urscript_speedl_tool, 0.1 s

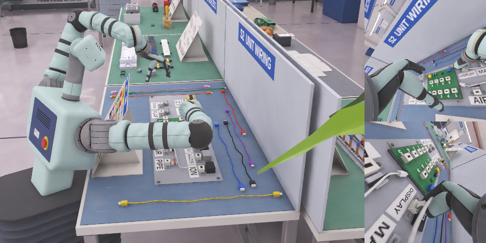R 40 821 1603, 19 98 1, -3 -1 100, 3, tips 12 28 104, 13 49 105, 6 38 54. L -106 557 1642, 0 100 0, -82 0 -58, 81, tips 13 10 103, 18 -89 104, 3 -89 105. Base. Camera 1660, -1 42 91, 100 2 0

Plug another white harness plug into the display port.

speedl(in_tool([0.003, 0.010, 0.011, -0.01, -0.02, 0.24]), a=5) # right
rq_move(255) # right
set_thumb([0.000, 0.000, 0.000]) # right
set_index([0.000, 0.000, 0.000]) # right
set_middle([0.000, 0.000, 0.000]) # right
speedl(in_tool([0.000, 0.000, 0.000, 0.00, 0.00, 0.00]), a=5) # left
rq_move(0) # left
set_thumb([0.000, 0.000, 0.000]) # left
set_index([0.000, 0.000, 0.000]) # left
set_middle([0.000, 0.000, 0.000]) # left
set_base([0.000, 0.000, 0.00])
